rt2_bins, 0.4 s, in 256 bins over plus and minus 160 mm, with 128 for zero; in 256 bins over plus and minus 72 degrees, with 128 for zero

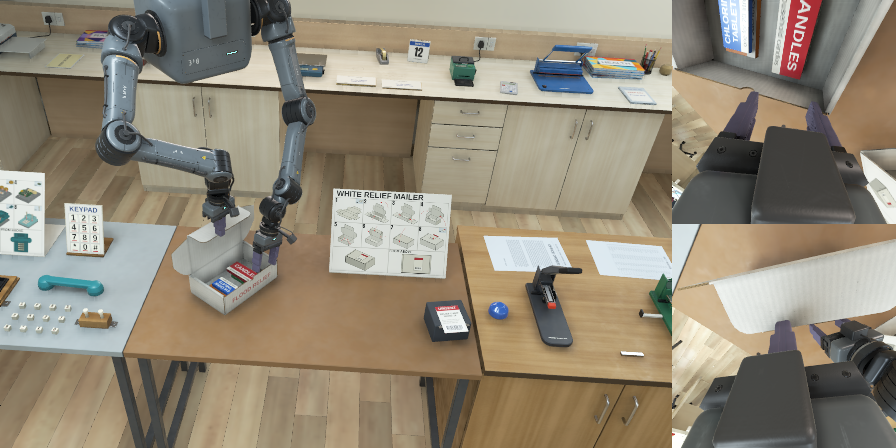R 299 -147 255, -6 -1 -100, -21 98 1, 0. L 365 -27 100, 5 -23 -97, -20 95 -23, 70. Base. Camera 1693 -891 1442, -60 53 -59, 64 77 4

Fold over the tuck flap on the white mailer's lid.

0 121 127 99 126 139 128 255 128 128 128 128 128 128 65 128 128 128
